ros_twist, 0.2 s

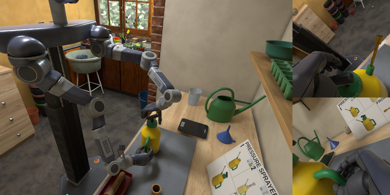R 503 29 125, -9 97 -21, 100 10 0, 18, tips 15 30 124, 21 64 125, 4 63 125, -13 64 121, -28 66 109. L 484 130 260, 1 0 -100, 97 -23 1, 88, tips 15 4 124, 21 -98 125, 4 -99 126, -12 -98 121, -27 -96 106. Base. Camera 735 -578 855, -33 79 -51, 91 42 5

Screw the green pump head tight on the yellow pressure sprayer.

right_twist: {linear: {x: 0.000, y: 0.000, z: 0.000}, angular: {x: 0.00, y: 0.00, z: 0.00}}
right_gripper: {position: 0.018}
right_thumb: {thumb_x: 0.000, thumb_y: 0.000, thumb_z: 0.000}
right_index: {index_x: 0.000, index_y: 0.000, index_z: 0.000}
right_middle: {middle_x: 0.000, middle_y: 0.000, middle_z: 0.000}
right_ring: {ring_x: 0.000, ring_y: 0.000, ring_z: 0.000}
right_little: {little_x: 0.000, little_y: 0.000, little_z: 0.000}
left_twist: {linear: {x: -0.001, y: -0.001, z: 0.139}, angular: {x: 0.00, y: 0.00, z: 0.00}}
left_gripper: {position: 0.088}
left_thumb: {thumb_x: 0.000, thumb_y: 0.000, thumb_z: 0.000}
left_index: {index_x: 0.000, index_y: 0.000, index_z: 0.000}
left_middle: {middle_x: 0.000, middle_y: 0.000, middle_z: 0.000}
left_ring: {ring_x: 0.000, ring_y: 0.000, ring_z: 0.000}
left_little: {little_x: 0.000, little_y: 0.000, little_z: 0.000}
cmd_vel: {linear: {x: 0.000, y: 0.000}, angular: {z: 0.00}}
